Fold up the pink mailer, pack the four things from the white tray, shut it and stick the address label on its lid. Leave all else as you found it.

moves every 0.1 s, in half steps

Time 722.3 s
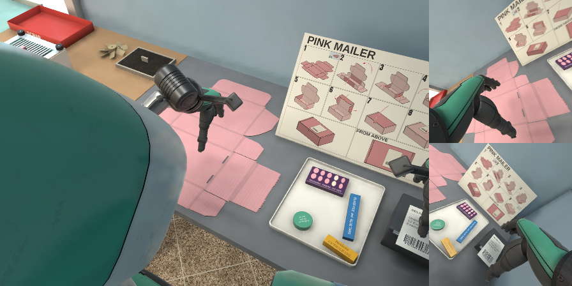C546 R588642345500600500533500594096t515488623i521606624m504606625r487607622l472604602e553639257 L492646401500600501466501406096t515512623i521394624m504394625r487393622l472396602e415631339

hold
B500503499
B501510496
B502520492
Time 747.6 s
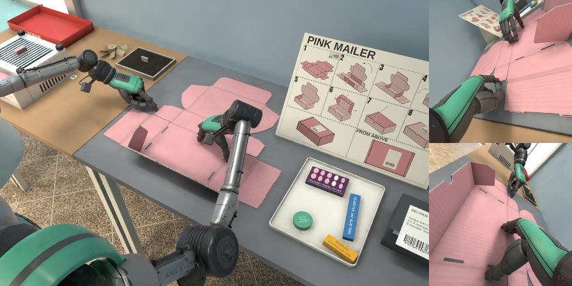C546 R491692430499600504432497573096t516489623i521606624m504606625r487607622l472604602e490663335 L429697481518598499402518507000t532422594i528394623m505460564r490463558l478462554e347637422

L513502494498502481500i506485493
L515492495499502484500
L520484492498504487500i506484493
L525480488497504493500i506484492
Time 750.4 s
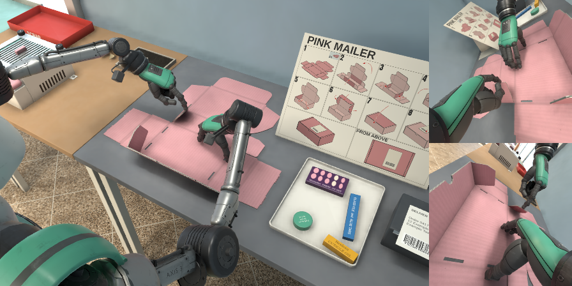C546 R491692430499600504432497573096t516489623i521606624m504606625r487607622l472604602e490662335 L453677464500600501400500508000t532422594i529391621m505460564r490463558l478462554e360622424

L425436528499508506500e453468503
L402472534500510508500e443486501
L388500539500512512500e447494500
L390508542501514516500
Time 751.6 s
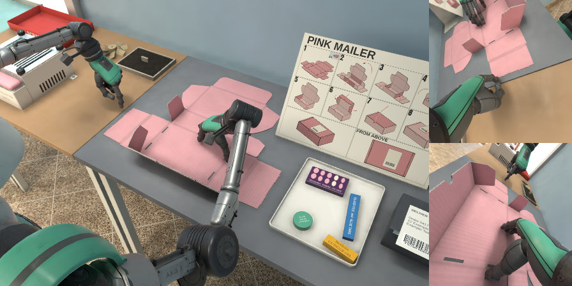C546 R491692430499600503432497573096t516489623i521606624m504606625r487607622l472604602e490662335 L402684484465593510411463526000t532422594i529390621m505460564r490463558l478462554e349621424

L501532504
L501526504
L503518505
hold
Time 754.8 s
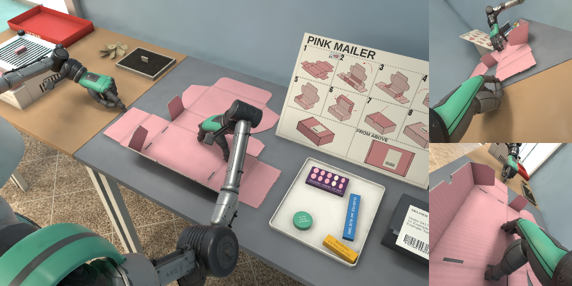C546 R491692430499600504432496573096t516489623i521606624m505606625r487607622l472604602e490662334 L405697482526596493408527527000t532422594i528396623m505460564r490463558l478462554e343638421

L529476487497502493500i505480491
L534472484
Rm499502502 L538470483i506478491
Rm499503501 L536472485i506478490
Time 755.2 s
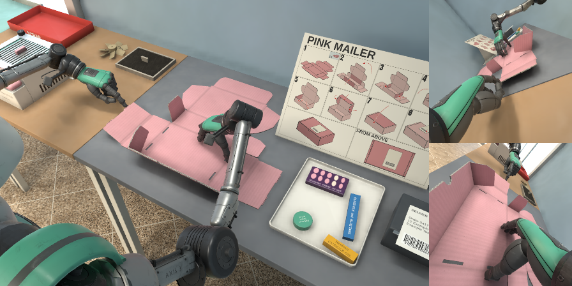C546 R491692430499600504432496574096t516489623i521606624m504605626r487607622l472604602e490663334 L407691481530595492409531526000t532422594i528397624m505460564r490463558l478462554e339636421

Rm499504501 L529474487i505481489e487482502
L522458490500500498500i501493495e481476502
L534442484499500496500i501492494
L550438473i500495496
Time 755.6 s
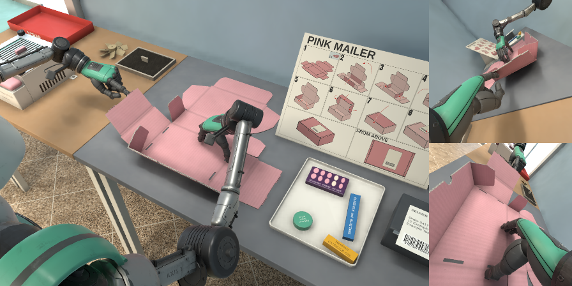C546 R491692430499600504432496573096t516490623i521606624m504606626r487607622l472604602e490662334 L415682476531595491409532527000t532422594i533373612m505460564r490463558l478462554e336632421

Rm499503500 L561440467i499497498
L568448462499500504500i498502501
L573456461500500508500i498504503
L577468458504500513500i498506504e523470509
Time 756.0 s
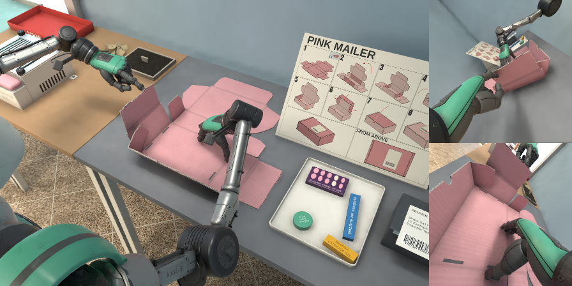C546 R491692430499600504432497573096t516489623i521606624m504606625r487607622l472604602e490662335 L427670468528596492408529527000t532422594i532375613m505460564r490463558l478462554e336628422

Rm499504501 L582480455505500517500i498506504e533468510
L578496456504500519500i498506504e541476510
L571512461502500519500i499505503e549484510
L559526471505500517500i499505503
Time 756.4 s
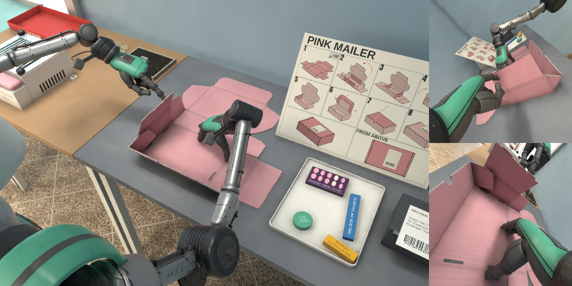C546 R491692430499600504432497573096t516489623i521606624m504606625r487607622l472604602e490662335 L442667458516599495405516528000t532422594i529382618m505460564r490463558l478462554e344622424

Rm499505501 L543540480505500517500i499506503
L515520495504500513500i499508503
L485482515i499509504
L468452526i500509503
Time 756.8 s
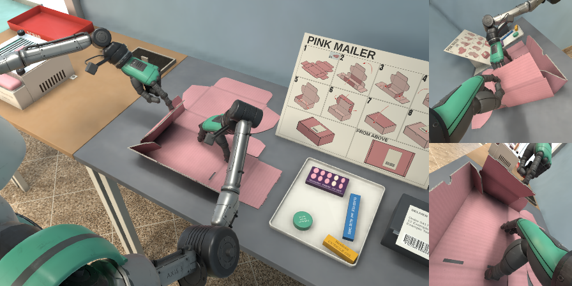C546 R491692430499600504432497573096t516490623i521606624m504606625r487607622l472604602e490662335 L446669456507600498404508528000t532422594i528389621m505460564r490463558l478462554e349621424

L466444528i500507502
Rm500506501 L473438523i500504501e492470500
L480436519
L489452512
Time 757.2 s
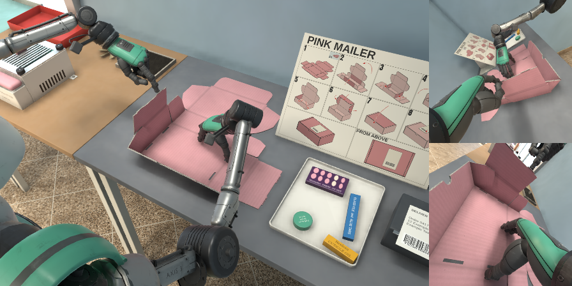C546 R491692430499600504432497573096t517490623i521606624m504606625r487607622l472604602e490662334 L440658460507600498404508528000t532422594i528397623m505460564r490463558l478462554e346615424

Rm499506500 L496482509i501496499
Li501494498
hold
L503504505
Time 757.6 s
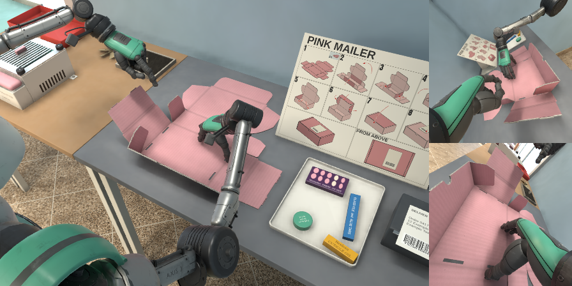C546 R491692430499600504432497574096t516490623i521606624m504606625r487607622l472604602e490662334 L438653461507600498404507528000t532422594i529392622m505460564r490463558l478462554e346615424

hold
Rm499506500 Li500499500
hold
hold
Rm499507500
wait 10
Rm499508499
hold
hold
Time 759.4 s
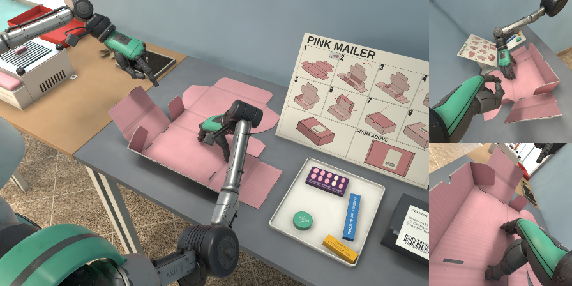C546 R491692430499600503432497574096t516490623i521606624m504608625r487607622l472604602e490662335 L438653461507600498404507528000t532422594i529390622m505460564r490463558l478462554e346615424

hold
Rm499505501
hold
Rm499504501
hold
hold
Rm499503501
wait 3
Rm499502501 Lt500501502
Lt499513515i498501501m500502510r500501503l501500501
Lt495539529i495503502m500492538r499502525l501504512
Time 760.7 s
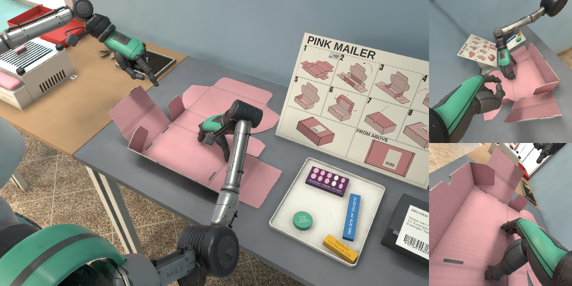C546 R491692430499600504432497573096t516489623i521606624m504608625r487607622l472604602e490662335 L438653461507600498404507528000t532424598i529390622m505461566r490463559l478462554e346615424

Lt490566529i493504502m499464556r497477556l500496538
Rm499501501 Lt486574516i494504502m500441550r495441559l496465553
Lt487553503m501441526r498430538l495431536
Lt491531497m498464506l496441513
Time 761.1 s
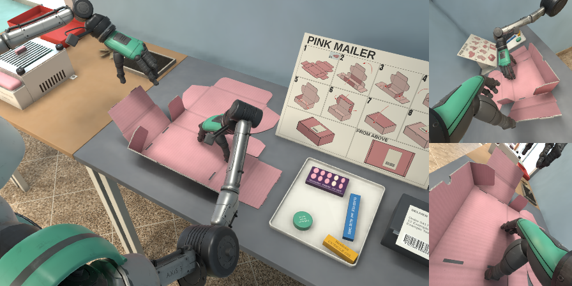C546 R491692430499600504432497573096t516489623i521606624m504608625r487607622l472604602e490662335 L438653461507600498404507528089t518503625i521394624m505404626r487406624l475418610e346615424

Rm500501501 Lt496514497m499483499l495464494
Lm499494499r500493498l498488494
Rm500500501 Ll499494497
Ll499496498
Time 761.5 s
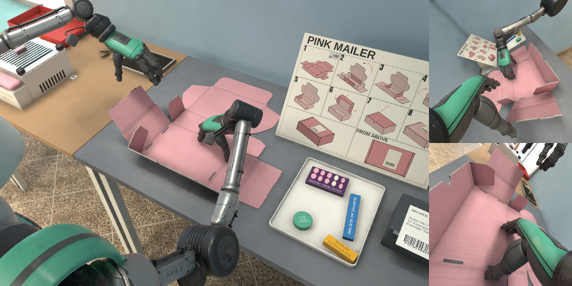C546 R491692430499600503432497574096t516489623i521606624m504608625r487607622l472604602e490662335 L438653461507600498404507528096t515512623i521394624m504394625r487394621l472398604e346615424

R498534498 Lr500499500
R498520498
R499500496m500499501
R506474489494502497500
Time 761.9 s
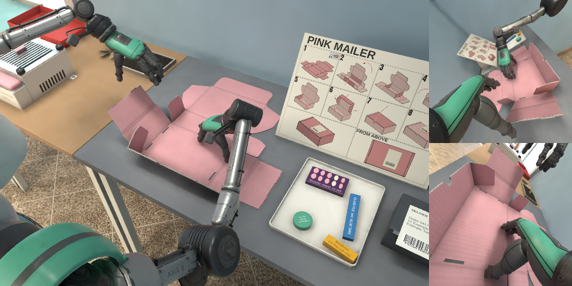C546 R491691429499600501432498574096t518491623i521606624m503608626r487607622l472604602e490662335 L439653461507600498404507528096t516513623i521394624m504394625r487393622l472396602e346615424

R515450476499504496500t501500500 L502502500
R533450447505508495500t497497500 L530506481502500502500
R551474418507512495500t497496500 L571514459501498504500
R564492402509514494500t497497500 L598522446501498506500e565494502
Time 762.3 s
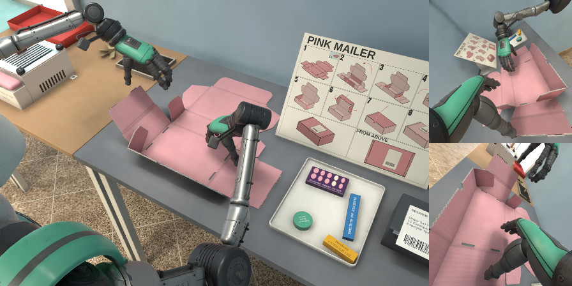C546 R497683420503600505437498577096t516489623i521606624m504607626r487607622l472604602e495665325 L445655458506600498404506528096t515513623i521395624m504394625r487393622l472396602e350615424

R568498401511514494500 L602524445501496506500e569490499
R566500403511514494500m500500499 L598526448503496507500e573496494
R563498404509514494500 L592534449e577504493
R560498402509514494500 L569558460502498502500
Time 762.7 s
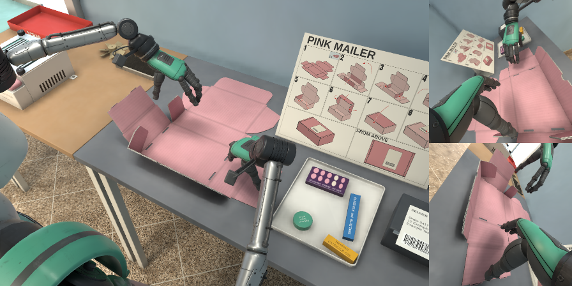C546 R513682397510599514446494584096t515488623i521606624m504607625r487607622l472604602e500670303 L468662445501600500403501526096t515513623i521394624m504394625r487393622l472396602e366614423

R556504399509514494500 L541588475502498502500
R538512397507510495500 L518604491
R516524397e472512401 L504604499e511546498
R502520427500502498500 L498590502e507538497
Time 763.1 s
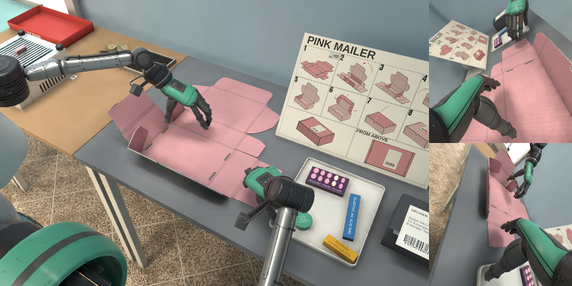C546 R520685376513597518451491587096t515488623i521606624m504607625r487607622l472604602e497672280 L471682444500600500403500525096t515513623i521395624m504394625r487393622l472396602e371622422

R500510469 L498570500
L500550500
L500538502
L500528502
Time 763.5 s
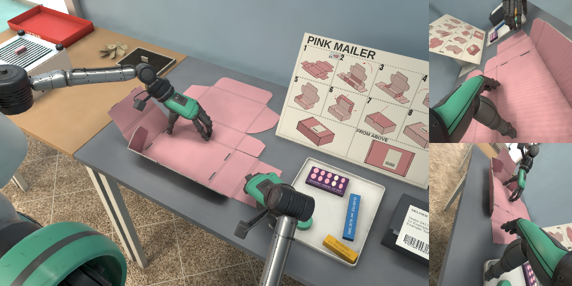C546 R520686374514597518451491587096t515488623i521606624m504607625r487607622l472604602e495673277 L471692444500600500403500525096t515513623i521395624m504394625r487393622l472396602e372628421

L500522500
L498520498
R500502500
Lt500499500m500499501
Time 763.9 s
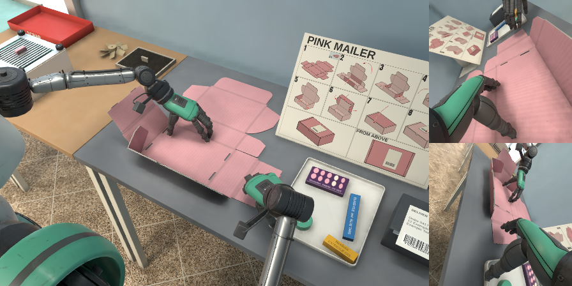C546 R520686374514597518451491587096t515488623i521606624m504607625r487607622l472604602e495673277 L472693443502600501403502525096t515513623i521395624m504395625r487393622l472396602e372629421

hold
hold
Lt500498501m500498501
L498516500499500506500
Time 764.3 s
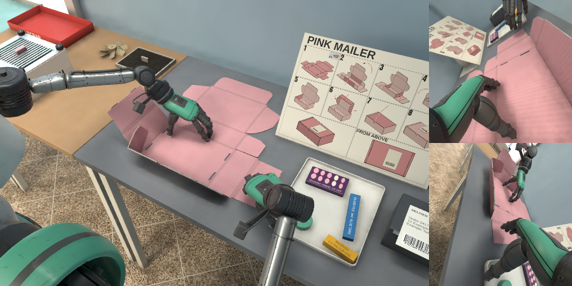C546 R520686374514597518451491587096t515488623i521606624m504607625r487607622l472604602e495673277 L472693443503600501403502525096t515513623i521395624m504395625r487393622l472396602e372629421

R504502503
hold
Lt501498500m500497501
hold
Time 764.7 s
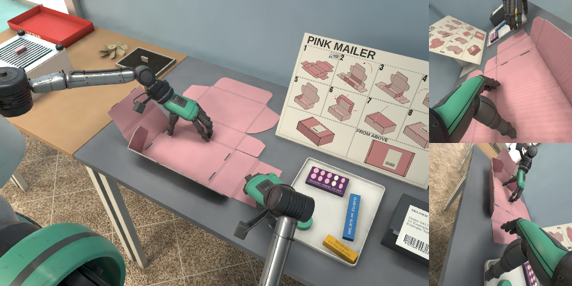C546 R520686374514597518451491587096t515488623i521606624m504607625r487607622l472604602e495673277 L471693444502600500403502525096t515513623i521395624m504394625r487393622l472396602e372629421

hold
Rt502501501i500501499
Rt525514502i501506497m500506500r500502499 Lt500498501
Rt553546494i503523488m500518496r499511496l498503498
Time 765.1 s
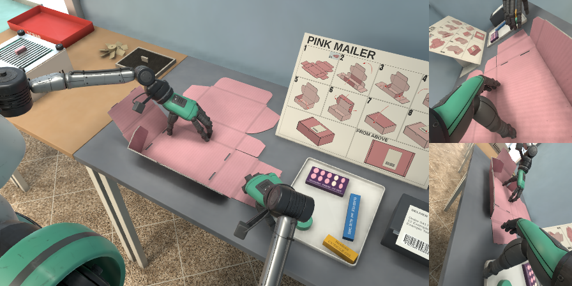C546 R520686374514597518451491587096t528494625i522609623m504610625r487608621l472604602e495673277 L471693444503600500403502525096t515513623i521395624m504394625r487393622l472396602e372629421

Rt558575475i504530481m500533488r497525488l495507495 Lt500497501m499497501
Rt530591456i504528479m501534484r496529483l491514488 Lt501496501
Rt491578456m501528482l490515486
Rm500514489r498510492l493513488 Lt501496501
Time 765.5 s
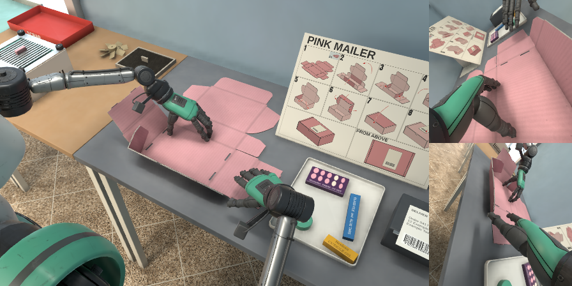C546 R520686374514597518451491587044t576583586i526639602m504646610r484636606l465614595e495673277 L471693444503600500403502525096t515512623i521395624m504393626r487393622l472396602e372629421

Rt485517490i501501499r499505496l496506494 Lt501496500
Rt495500504i501494506m500483512r500497502
Rt493491512i502485513m500429521r502461518l501484511
Rt486485516i503480515m501394488r505412503l509442513 Lt501496501
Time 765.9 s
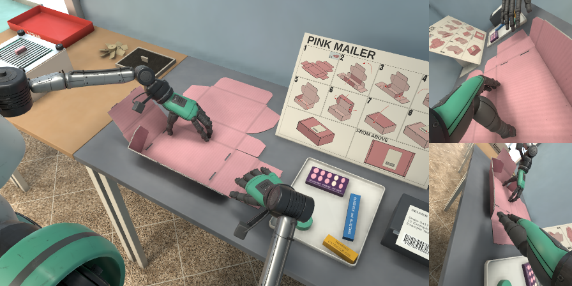C546 R520686374514597518451491587008t556597584i527631609m504609626r484618616l462612596e495673277 L471693444502600500403502525096t516510622i521395624m504393626r487393622l472396602e372629421

Rt476481514i502478514m501411450r507404460l516419484 Lm499498500
Rt480485508i501484509m501455440r505437442l514436457 Lt500497501
Ri500489505l510473453 Lm499498500
Rt496496500m500500489
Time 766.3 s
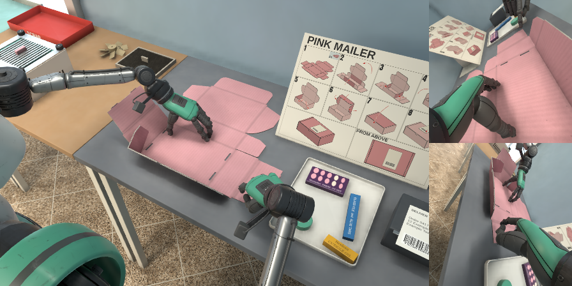C546 R520686374514597518451491587000t534580595i529612620m505540568r490536566l477536563e495673277 L471693444502600500403502525096t515511623i521395624m504393625r487393622l472396602e372629421

Rt499498500m500500496r500500494l501501492
Rr500501495l500500497
Rm500500499
Rr500501498
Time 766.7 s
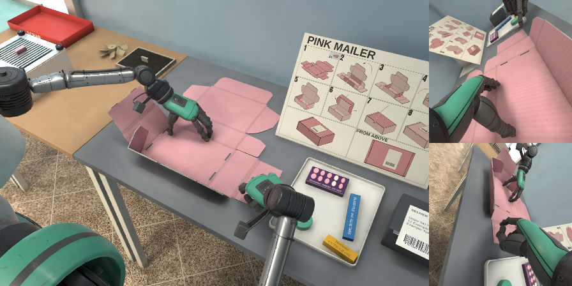C546 R520686374514597518451491587000t533578594i529610621m505540564r490537559l478537554e495673277 L471693444502600500403502525096t515510623i521395624m504393625r487393622l472396602e372629421

hold
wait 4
R485526485507500495500 Lm500499500
R465548469514502491500
R450556464517502487500
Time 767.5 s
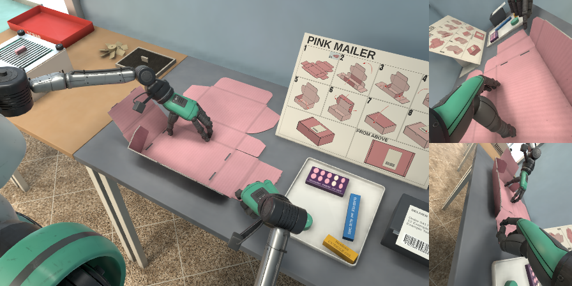C546 R518689372516596521451490587000t533578595i529610621m505540564r490538559l478537554e489675271 L471693444502600500403502525096t516511623i521395624m504394625r487393622l472396602e372629421

R448546476515502487500
R444526505
R446508534502500498500i501498501
R475500544502498502500i503498501
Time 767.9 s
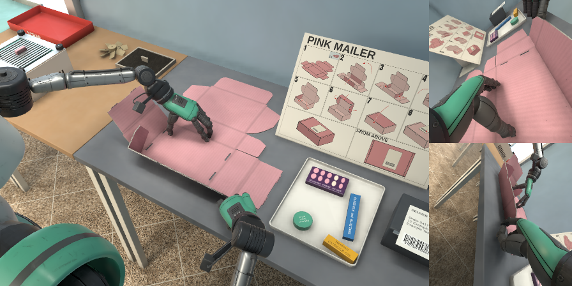C546 R507695370523593530452485586000t533578595i526612620m505540564r490538559l478537554e479679264 L471693443502600501403502525096t515510623i521395624m504393625r487393622l472396602e372629421

R507494538500498508500i503498501e517508540
R531488541498490520500 Lm500499501
R535484550494484529500
R531482559486480530500
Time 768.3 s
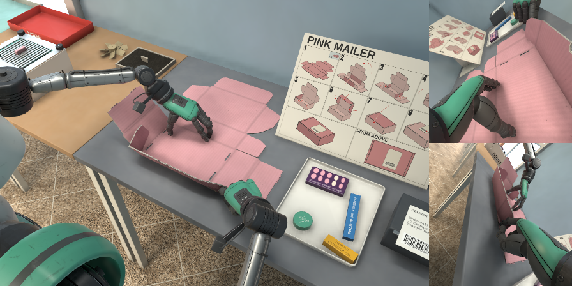C546 R508693380509595530448479583000t533578595i530609621m505540564r490538559l478537554e486679276 L471693444502600501403502525096t515510623i521395624m504393625r487393622l472396602e372629421

R522478565481480527500i499500500 Lt501497501
R507472567474480517500i498501500
R493466566468480506500
R478462563467484492500 Lm500499501
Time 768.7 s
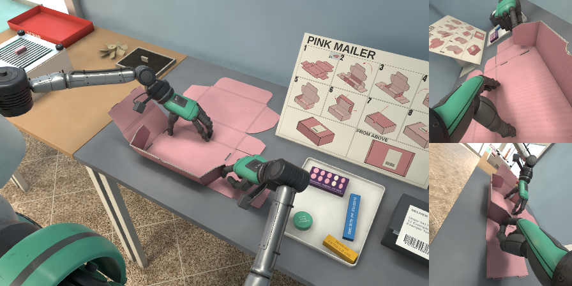C546 R509688392493599512438486578000t533578595i529608622m505540564r490538559l478537554e499671298 L472693444502600500403502525096t516510623i521395624m504393625r487393622l472396602e372629421

R463462556471488482500i499502499
R449468541478494479500i499503499
R442476527483498482500
R439490511492500490500i500503499
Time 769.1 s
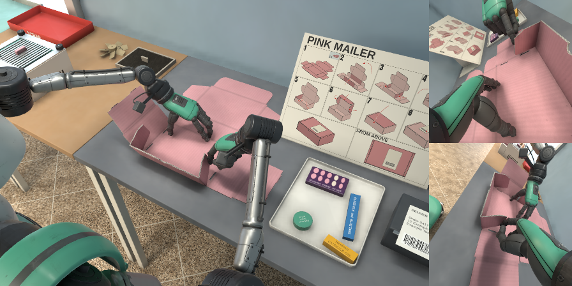C546 R500681400506600494434509575000t533578595i527610622m505540564r490538559l478537554e501665313 L471693444502600500403502525096t516510623i521395624m504393625r487393622l472396602e372629421

R441502501i501502499
R449510490
R458514486
R468516486i501501500 Lt500497500m500500501
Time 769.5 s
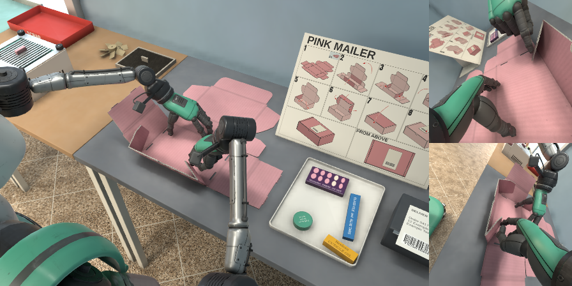C546 R490682399508599493434510575000t533578595i528611621m505540564r490538559l478537554e499668312 L471693444502600500403502525096t516510623i521395624m504393625r487393622l472396602e372629421

R476516487i502501500
R487512493i502500500
R500504500 Lt500497501
R522492512i501500500
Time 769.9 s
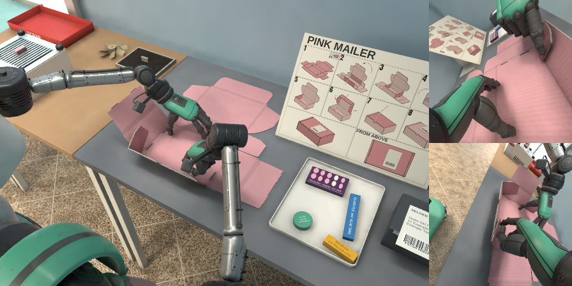C546 R485684397507600493434510575000t533578595i529611621m505540564r490538559l478537554e498670310 L471693444502600500403502525096t516510622i521395624m504393625r487393622l472396602e372629421

R544484525i500499500
R558484526
R564492517
R567502503504500503500
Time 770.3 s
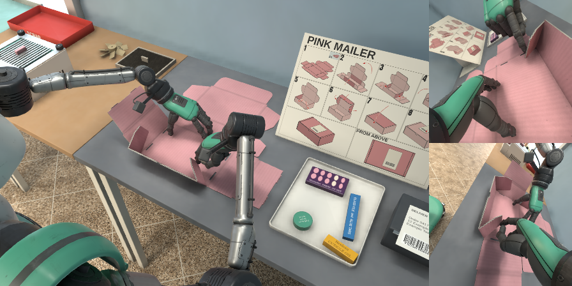C546 R496681401507600493434510574000t533578595i529610621m505540564r490538559l478537554e500666314 L471693444502600500403502525096t516510623i521395624m504394626r487393622l472396602e372629421

R571512493507502507500
R583518494503514505500
R597520503494524497500
R603512524486524489500
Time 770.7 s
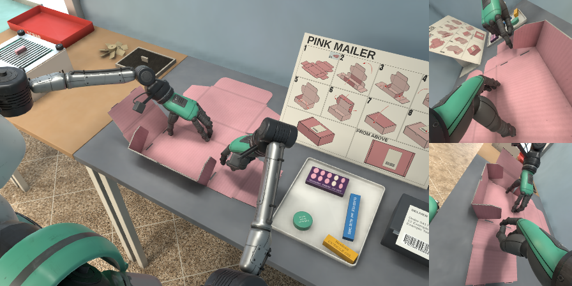C546 R513684400504600494441508580000t533578595i529610621m505540564r490538559l478537554e503663312 L472693444502600500403502525096t515510623i521395624m504394626r487393622l472396602e372629421

R599502546477518483500 Lm501500500
R589494556473512482500 Lm501500500
R579490556473508481500 Lm501500500
R562498547477506483500 Lm500500501
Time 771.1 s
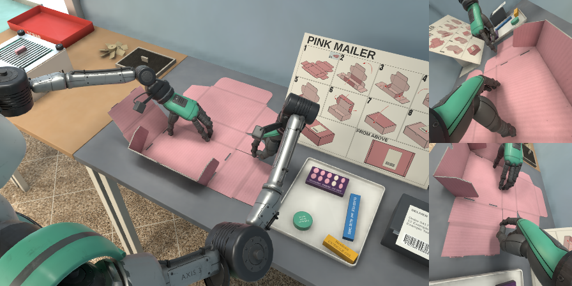C546 R530684408511597478450525583000t533578595i529610621m505540564r490538559l478537554e504648330 L472693444502600500403502525096t516510623i521395624m504394625r487393622l472396602e372629421

R544506535482504486500 Lm500500501
R525518519
R511524508
R504528503
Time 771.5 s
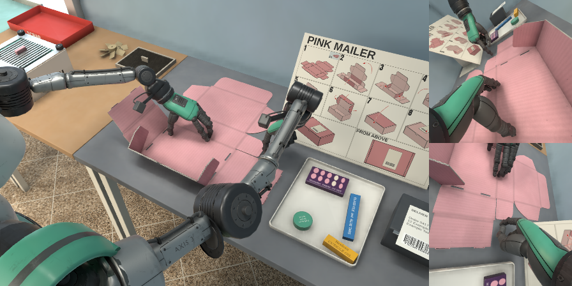C546 R538686413517593467454537581000t533578595i529610621m505540564r490538559l478537554e500638341 L472693444502600500403502525096t516510623i521395624m504393625r487393622l472396602e372629421

R502524502500500498500 Lt499497500m500500501
R502518502
Ri499501500
Lt500498501
